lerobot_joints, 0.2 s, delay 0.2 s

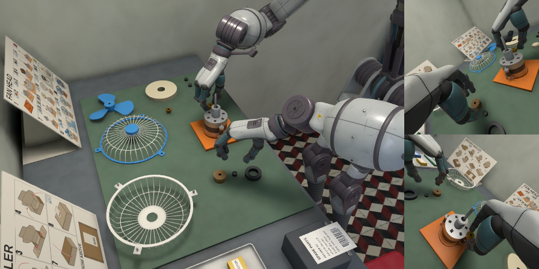R joints 23 38 -26 125 28 -78 24, 553 -171 109, 0 0 -100, 95 31 0, 10, tips 21 36 153, 23 80 155, 9 54 93. L joints 77 54 -98 121 18 -42 64, 582 83 103, 17 -12 -98, -82 53 -21, 44, tips 21 -26 153, 34 -90 154, 9 -90 154. Torso joints 549. Base. Camera 943 701 844, -28 -68 -68, -92 40 -2
{"right_j1.pos": 22.6, "right_j2.pos": 38.3, "right_j3.pos": -25.8, "right_j4.pos": 125.4, "right_j5.pos": 27.6, "right_j6.pos": -78.2, "right_j7.pos": 23.9, "right_grip.pos": 9, "right_thumb_x.pos": 20.9, "right_thumb_y.pos": 36.4, "right_thumb_z.pos": 153.2, "right_index_x.pos": 23.4, "right_index_y.pos": 79.9, "right_index_z.pos": 154.6, "right_middle_x.pos": 8.6, "right_middle_y.pos": 54.2, "right_middle_z.pos": 92.6, "left_j1.pos": 76.6, "left_j2.pos": 54.4, "left_j3.pos": -97.7, "left_j4.pos": 121.3, "left_j5.pos": 17.7, "left_j6.pos": -41.9, "left_j7.pos": 64.1, "left_grip.pos": 37, "left_thumb_x.pos": 21.2, "left_thumb_y.pos": -25.9, "left_thumb_z.pos": 153.4, "left_index_x.pos": 34.0, "left_index_y.pos": -90.0, "left_index_z.pos": 154.3, "left_middle_x.pos": 8.8, "left_middle_y.pos": -90.2, "left_middle_z.pos": 154.2, "t1.pos": 549.2, "forward.pos": 0.0, "left.pos": 0.0, "turn_left.pos": 0.0}

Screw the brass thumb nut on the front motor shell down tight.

{"right_j1.pos": 21.3, "right_j2.pos": 33.6, "right_j3.pos": -25.2, "right_j4.pos": 126.7, "right_j5.pos": 16.8, "right_j6.pos": -85.1, "right_j7.pos": 35.1, "right_grip.pos": 5, "right_thumb_x.pos": 22.1, "right_thumb_y.pos": 41.5, "right_thumb_z.pos": 152.3, "right_index_x.pos": 24.0, "right_index_y.pos": 72.5, "right_index_z.pos": 153.7, "right_middle_x.pos": 8.6, "right_middle_y.pos": 54.3, "right_middle_z.pos": 91.9, "left_j1.pos": 76.6, "left_j2.pos": 54.4, "left_j3.pos": -97.7, "left_j4.pos": 121.4, "left_j5.pos": 17.7, "left_j6.pos": -42.0, "left_j7.pos": 64.1, "left_grip.pos": 37, "left_thumb_x.pos": 21.1, "left_thumb_y.pos": -25.9, "left_thumb_z.pos": 153.4, "left_index_x.pos": 34.0, "left_index_y.pos": -89.9, "left_index_z.pos": 154.3, "left_middle_x.pos": 8.8, "left_middle_y.pos": -90.1, "left_middle_z.pos": 154.2, "t1.pos": 549.1, "forward.pos": 0.0, "left.pos": 0.1, "turn_left.pos": 0.0}
